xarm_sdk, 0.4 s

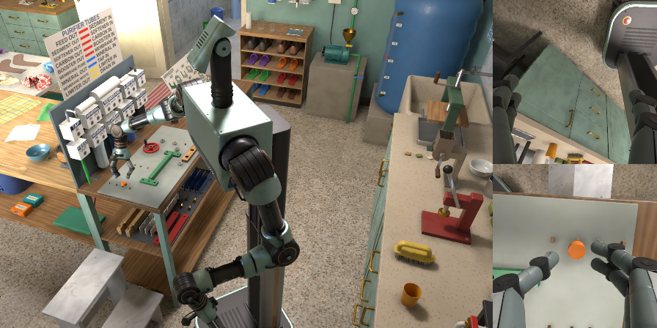R 356 -622 74, 19 21 -96, 78 -63 2, 38, tips 0 -28 146, 12 27 147, -12 27 147. L 224 312 77, -36 17 -92, -5 -99 -16, 126, tips 0 75 145, 12 -74 147, -12 -74 147. Base. Camera 430 958 1293, -34 -71 -62, -90 43 -1
right.set_servo_cartesian([356.2, -622.5, 74.3, 178.8, -16.3, 51.5])
right.set_gripper_position(254)
right.move_thumb(0.0, -27.8, 145.7)
right.move_index(11.5, 26.8, 146.6)
right.move_middle(-11.5, 27.1, 146.8)
left.set_servo_cartesian([223.8, 311.7, 76.7, -170.1, 21.6, 0.6])
left.set_gripper_position(850)
left.move_thumb(0.0, 75.1, 145.5)
left.move_index(11.5, -74.1, 146.5)
left.move_middle(-11.5, -74.1, 146.5)
base.move(0.0, 0.0, 0.0)

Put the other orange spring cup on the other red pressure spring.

right.set_servo_cartesian([356.0, -623.7, 54.4, 178.9, -16.3, 51.5])
right.move_thumb(0.0, -28.5, 145.7)
right.move_index(11.5, 26.7, 146.6)
right.move_middle(-11.5, 27.2, 146.8)
left.set_servo_cartesian([222.9, 312.0, 76.8, -170.2, 21.5, 0.6])
base.move(0.3, -0.1, 0.0)
